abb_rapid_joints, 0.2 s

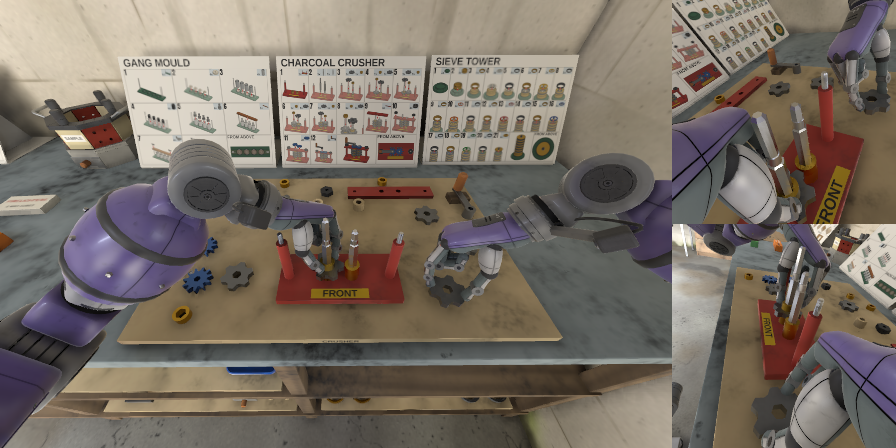R joints 83 72 -55 117 111 -67 -22, 389 -184 59, -32 14 -94, 43 90 -1, 24, tips 15 20 124, 15 74 125, 7 44 64, -10 42 57. L joints 73 34 -38 123 66 -84 29, 430 15 77, -24 -26 -94, -75 67 1, 11, tips 14 -29 124, 15 -64 125, 6 -45 63, -10 -43 56. Torso joints 365. Base. Head 0 45. Camera 187 0 406, 71 0 -71, 0 -100 0
T_ROB_R: MoveAbsJ [82.9,71.5,-55.0,116.9,111.1,-66.9,-21.8], vmax, fine, tool0;
T_ROB_R: g_MoveTo 24.3;
T_ROB_R: Set_thumb [15.1,19.7,124.1];
T_ROB_R: Set_index [15.3,73.9,125.3];
T_ROB_R: Set_middle [6.5,44.0,63.9];
T_ROB_R: Set_ring [-10.1,41.6,57.0];
T_ROB_L: MoveAbsJ [73.0,33.6,-38.0,123.4,66.3,-83.7,29.1], vmax, fine, tool0;
T_ROB_L: g_MoveTo 10.8;
T_ROB_L: Set_thumb [14.3,-28.7,123.8];
T_ROB_L: Set_index [15.1,-64.5,124.7];
T_ROB_L: Set_middle [6.5,-44.7,62.9];
T_ROB_L: Set_ring [-9.9,-42.8,55.6];
Set_torso [364.9];
Set_base [0.0,0.0,0.0];
Set_head [0.0,45.1];

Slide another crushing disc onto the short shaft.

T_ROB_R: MoveAbsJ [82.9,71.5,-55.0,116.8,111.2,-66.9,-21.8], vmax, fine, tool0;
T_ROB_R: g_MoveTo 9.3;
T_ROB_R: Set_thumb [16.0,31.7,122.1];
T_ROB_R: Set_index [16.2,62.8,123.4];
T_ROB_R: Set_middle [6.7,44.4,63.8];
T_ROB_R: Set_ring [-10.1,42.8,55.7];
T_ROB_L: MoveAbsJ [73.0,33.6,-38.1,123.4,66.2,-83.8,29.2], vmax, fine, tool0;
T_ROB_L: g_MoveTo 0.0;
T_ROB_L: Set_thumb [15.2,-39.4,120.9];
T_ROB_L: Set_index [16.4,-54.5,121.9];
T_ROB_L: Set_middle [6.4,-44.2,63.4];
T_ROB_L: Set_ring [-9.9,-42.4,56.0];
Set_base [-0.1,0.2,0.0];
